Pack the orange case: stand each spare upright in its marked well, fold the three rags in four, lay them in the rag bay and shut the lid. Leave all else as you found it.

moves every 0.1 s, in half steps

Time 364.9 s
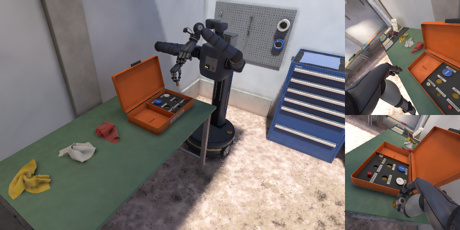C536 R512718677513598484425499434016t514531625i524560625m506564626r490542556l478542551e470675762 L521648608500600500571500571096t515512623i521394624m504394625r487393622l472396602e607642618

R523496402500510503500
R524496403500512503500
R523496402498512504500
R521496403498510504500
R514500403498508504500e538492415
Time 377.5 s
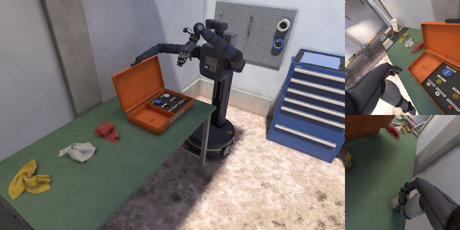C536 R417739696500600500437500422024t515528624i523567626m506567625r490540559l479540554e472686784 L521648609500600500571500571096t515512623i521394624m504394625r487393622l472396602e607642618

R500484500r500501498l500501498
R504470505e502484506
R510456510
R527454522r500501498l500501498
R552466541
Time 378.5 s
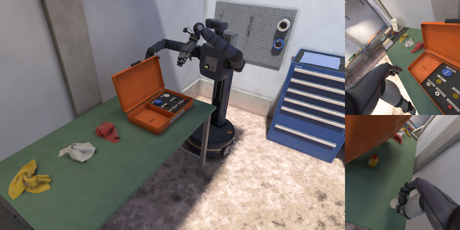C536 R443725713499600500437499422024t515528624i523567626m506567625r490543556l478542551e482683807 L521648609500600500571500571096t515512623i521394624m504394625r487393622l472396602e607642618

R600482519
R601480513
R601482513
R598484500
R597486478500504500500
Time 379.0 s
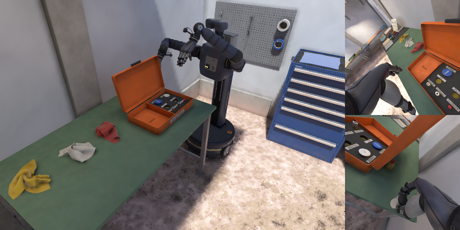C536 R469720715499600500436499423024t515528624i523567626m506567625r490543556l478542551e487683815 L522648609500600500571500571096t515512623i521394624m504394625r487393622l472396602e607642618

R593488456500506500500
R589490445500508500500e456476430
R585492440498508501500e452472411
R583490441500510503500e451468394
R585492440500510500500e455468379
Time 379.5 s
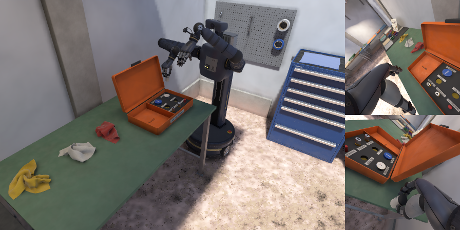C536 R492718701497600499430497428024t515528624i523567626m506567625r490543556l478542551e476678795 L521648609500600500571500571096t515512623i521394624m504394625r487393622l472396602e607642619

R584490438500508503500e465462366
R574492433500506503500e479466357
R559494422500506500500e493470359
R542496410t500512497e504478371
R530496404e512484385
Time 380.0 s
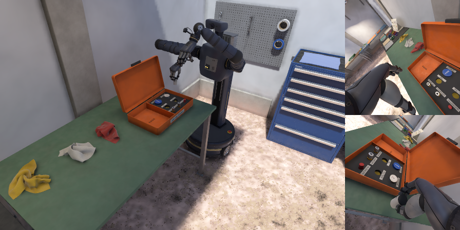C536 R508716680496600499427497432024t515528624i523567626m506567625r490543556l478542551e472669759 L521648608500600500571500571096t515512623i521394624m504394625r487393622l472396602e607642618

R524496401e518490395
R523496399498500501500e523492402
R518498403e527494411
R511500406
R498506416
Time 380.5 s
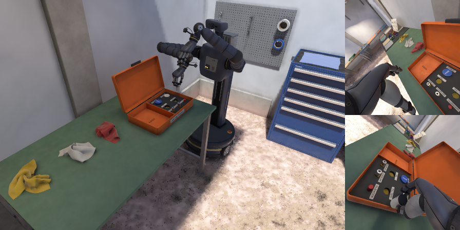C536 R513716654496600499427497432024t514528624i523567626m506568625r490543556l478542551e478667733 L522648608500600500571500571096t515512623i521394624m504394625r487393622l472396602e607642618

R485512428
R477518444
R480522460
R485524474
R492528486
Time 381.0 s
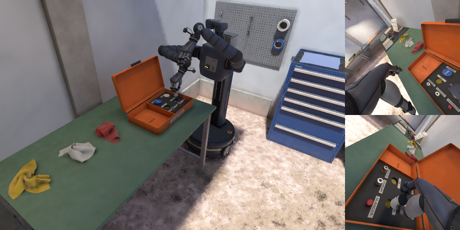C536 R509721642496600499427497432024t514528624i523567626m506568625r490543556l478542551e481671725 L521648608500600500571500571096t515512623i521394624m504394625r487393622l472396602e607642618

R497532492
R498532497
R500528500e500508497
R498520501
R501512502
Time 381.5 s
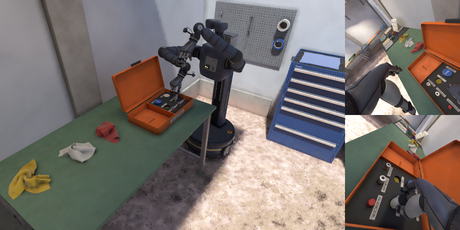C536 R508729641496600499427496432024t514528624i523567626m506568625r490543556l478542551e481675724 L521648608500600500571500571096t515512623i521394624m504394625r487393622l472396602e607642618

hold
hold
hold
R500500497
R501502494
R500504497
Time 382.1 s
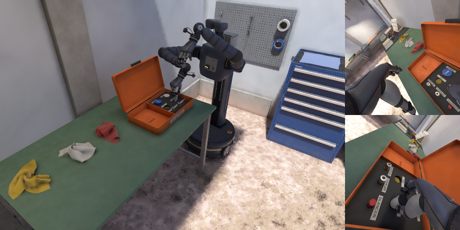C536 R509729640496600499427496432024t514528624i523567626m506568625r490543556l478542551e481675724 L521648608500600500571500571096t515512623i521394624m504394625r487393622l472396602e607642618

R500504500
R500508500
R500512500
R501514502
R501512502
